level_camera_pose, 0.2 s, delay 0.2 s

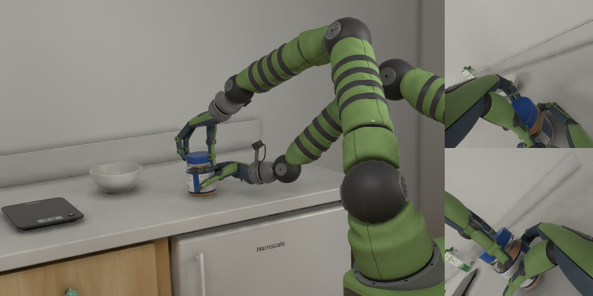R -88 527 1994, -95 25 -17, -18 0 98, 81, tips 15 -7 145, 23 88 144, 6 90 144. L -82 463 1995, -14 98 10, 84 17 -52, 75, tips 17 3 147, 23 -88 144, 5 -87 144. Camera 566, -1 21 98, 100 5 0
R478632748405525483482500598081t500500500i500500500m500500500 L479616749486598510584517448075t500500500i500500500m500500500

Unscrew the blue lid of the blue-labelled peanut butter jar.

R478632749405526483483500598066t502529504i498474495m499486497 L480616750483598498597517515062t499475502i498525496m500513497
